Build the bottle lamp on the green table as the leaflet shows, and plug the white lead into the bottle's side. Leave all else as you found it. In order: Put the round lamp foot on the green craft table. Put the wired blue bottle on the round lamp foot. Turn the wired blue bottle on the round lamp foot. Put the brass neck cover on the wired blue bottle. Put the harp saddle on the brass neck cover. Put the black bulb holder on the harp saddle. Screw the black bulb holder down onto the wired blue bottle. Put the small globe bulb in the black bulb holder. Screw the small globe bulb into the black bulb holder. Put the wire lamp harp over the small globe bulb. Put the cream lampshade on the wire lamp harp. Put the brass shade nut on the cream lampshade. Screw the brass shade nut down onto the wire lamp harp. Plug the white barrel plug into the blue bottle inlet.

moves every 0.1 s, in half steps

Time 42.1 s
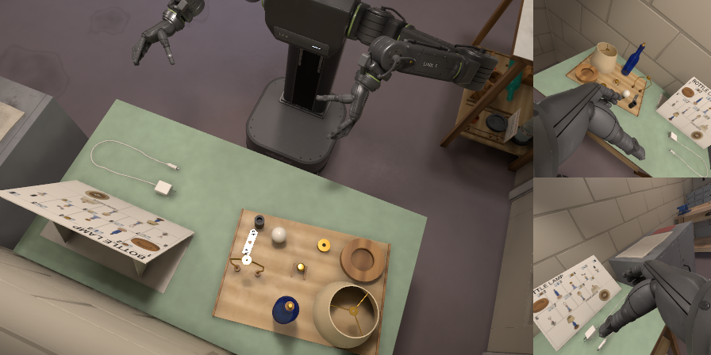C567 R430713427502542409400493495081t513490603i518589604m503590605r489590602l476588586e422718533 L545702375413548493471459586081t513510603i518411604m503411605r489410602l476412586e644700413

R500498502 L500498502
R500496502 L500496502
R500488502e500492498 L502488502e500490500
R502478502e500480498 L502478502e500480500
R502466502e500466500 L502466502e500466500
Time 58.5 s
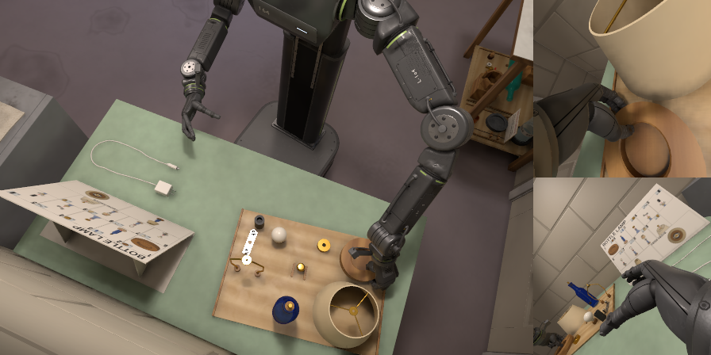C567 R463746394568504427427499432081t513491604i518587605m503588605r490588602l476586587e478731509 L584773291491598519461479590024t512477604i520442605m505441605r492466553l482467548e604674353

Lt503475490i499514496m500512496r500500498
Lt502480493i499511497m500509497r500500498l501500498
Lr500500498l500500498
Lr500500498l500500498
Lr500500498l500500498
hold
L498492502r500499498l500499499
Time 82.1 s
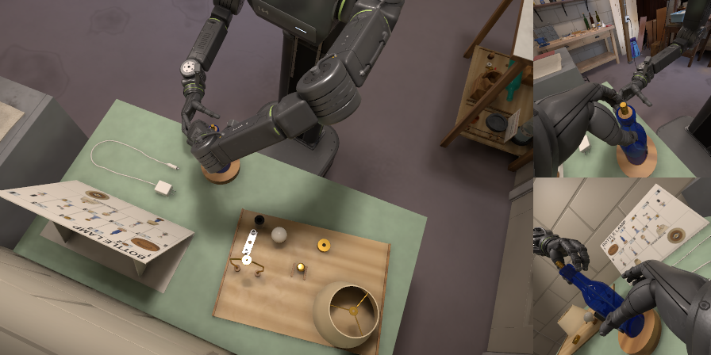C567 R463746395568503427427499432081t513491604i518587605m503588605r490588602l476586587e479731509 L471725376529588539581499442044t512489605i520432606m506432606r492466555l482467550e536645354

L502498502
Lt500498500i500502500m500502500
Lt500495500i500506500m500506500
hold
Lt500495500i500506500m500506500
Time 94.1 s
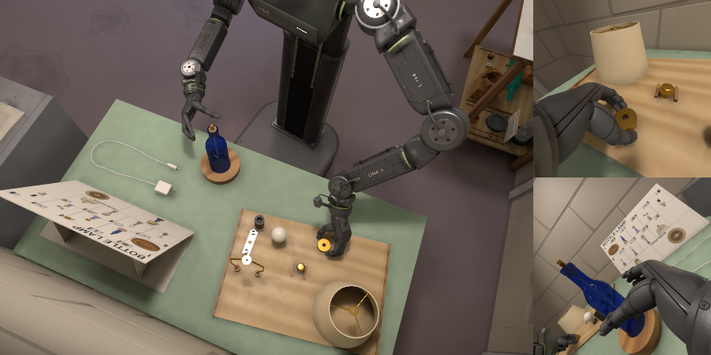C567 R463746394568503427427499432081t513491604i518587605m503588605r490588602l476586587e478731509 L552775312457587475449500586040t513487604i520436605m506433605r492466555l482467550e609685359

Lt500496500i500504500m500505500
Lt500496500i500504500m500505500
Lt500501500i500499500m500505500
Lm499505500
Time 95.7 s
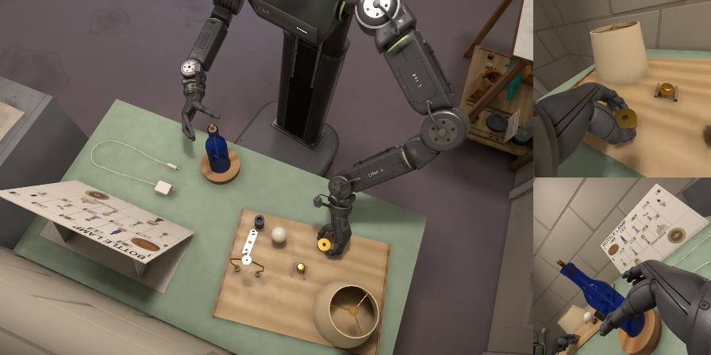C567 R463746394568503427427499432081t513491604i518587605m503588605r490588602l476586587e478731509 L552775312457587475449500586032t513483604i520439605m505438605r492467549l482467544e609685359

L496476503r500499498l500499499
L486456513500504500500l500499499
L463440531500512500500
L440430552498520500500
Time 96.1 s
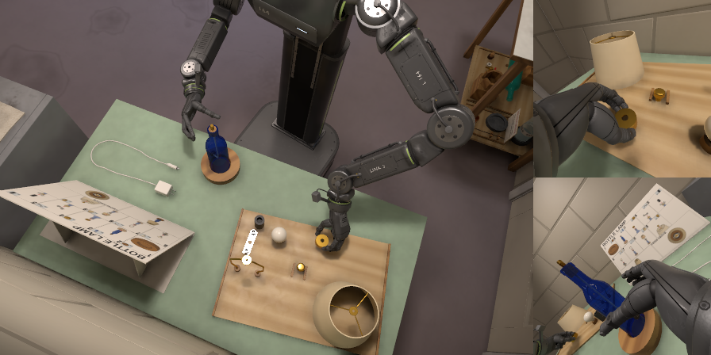C567 R463746394568504427427499432081t513491604i518587605m503588605r490588602l476586587e478731509 L549769315456587477453499588032t512484604i520439605m506438605r492466548l482466543e611682360

L420424565498524500500i499506499m500507498r499499499l500499499
L413422571500526500500t501487497i499507498m500508497e494482491
L411424571500528500500t502485497i499508498m499509497e485484486
L413426571500532500500t502484496r500499499
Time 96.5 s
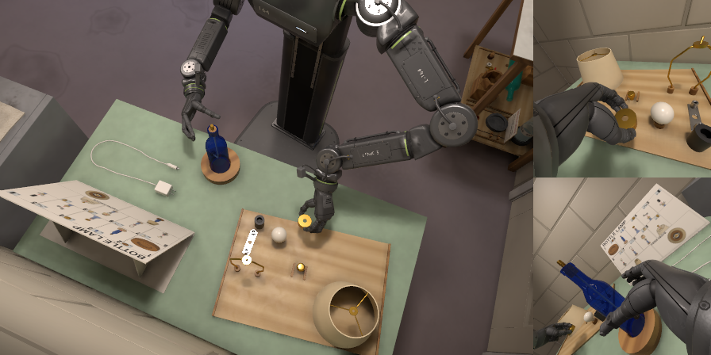C567 R463746394568503427427499432081t513491604i518587605m503588605r490588602l476586587e478731509 L534756326453587483466500594032t512484604i520440605m505439605r491465547l482465543e611679358

L415426570500536502500
L415426570500536502500m500508498
L413424571500536502500
L410422573500534500500e461490475
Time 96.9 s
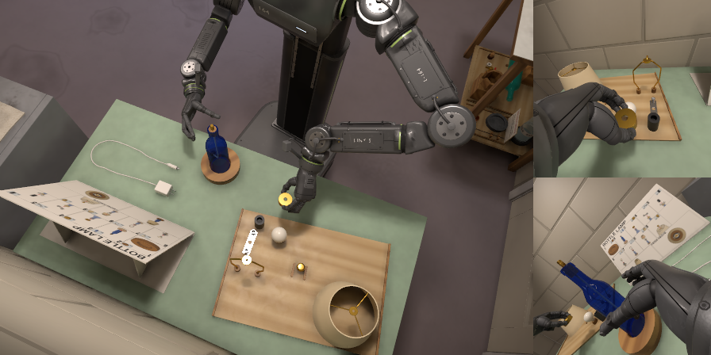C567 R463746394568503427427499432081t513491604i518587605m503588605r490588602l476586587e478731509 L520744338450587493486500599032t513483604i520439605m505439605r492464547l482465542e608678356

L408420576500534500500e450488470
L408420576500534500500e441484468
L408422576500534500500
L410422573500534500500
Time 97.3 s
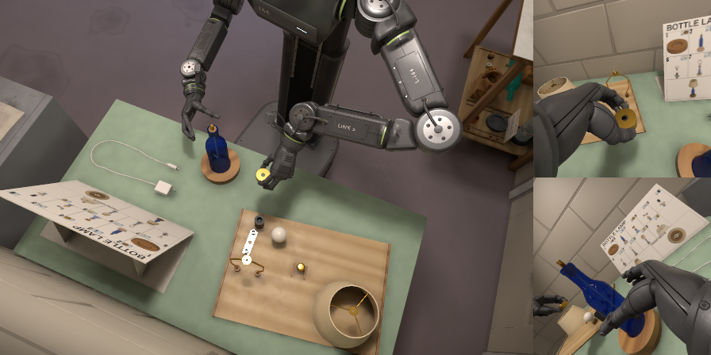C567 R463746394568503427427499432081t513491604i518587605m503588605r490588602l476586587e478731509 L504731350450587503505500600032t513483604i520439605m505439605r492464547l482465542e599676351

L413426571500538500500
L417428568500538502500e429476476
L415428570500536502500e420470476
L414424573500530502500e404458477
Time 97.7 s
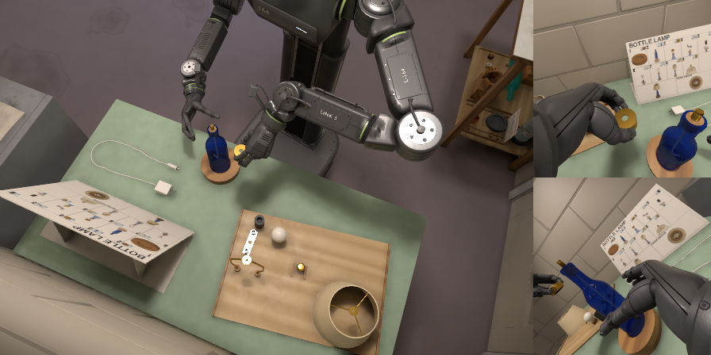C567 R463746394568503427427499432081t513491604i518587605m503588605r490588602l476586587e478731509 L490719362452587513525500597032t513483604i520439605m505439605r492464547l482465542e586673347

L410422575500528500500e389434480
L412426573500526500500e386412486
L420440565500524500500e398404496
L438462552500520500500e423428502
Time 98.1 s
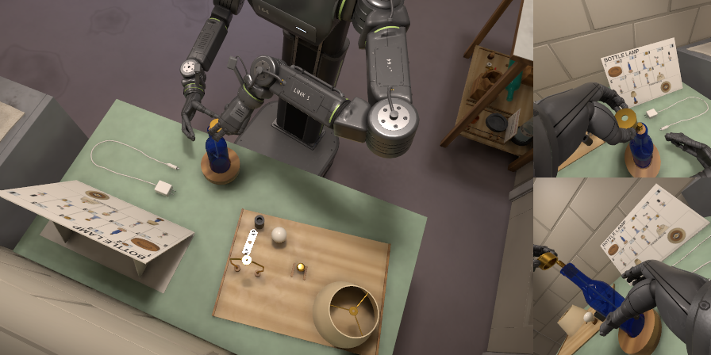C567 R463746394568503427427499432081t513491604i518587605m503588605r490588602l476586587e479731509 L476708374454587520539500592032t513483604i520439605m505439605r492464547l482465542e568660344

L465494533500514500500
L484514515t500486498i499507499m500508498
L497518505t500490498i499505499m500506498
hold
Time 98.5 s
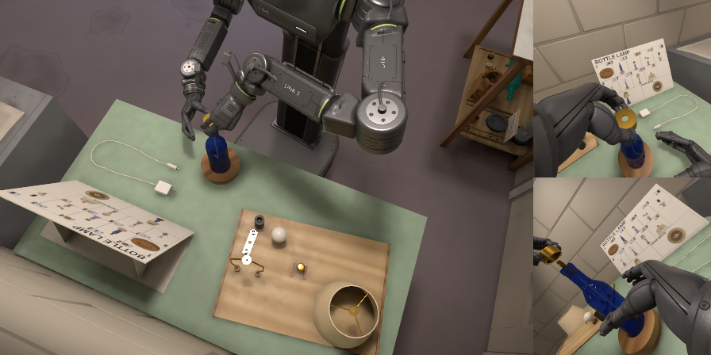C567 R463746394568503427427499432081t513491604i518587605m503588605r490588602l476586587e478731509 L472709376455587522543500590032t512484604i520439605m505439605r492464547l482465542e562657344

Lt501489498
Lm500505499
hold
hold
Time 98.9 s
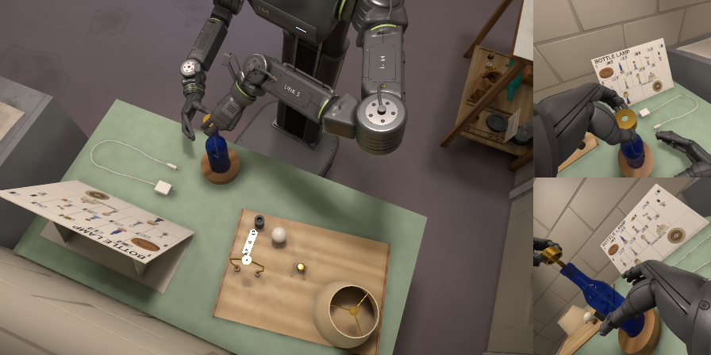C567 R463746395568503427427499432081t513491604i518587605m503588605r490588602l476586587e478731509 L472709376455587522543500590032t512484604i520440605m505438605r492464547l482465542e562658344

hold
hold
L504500501
hold
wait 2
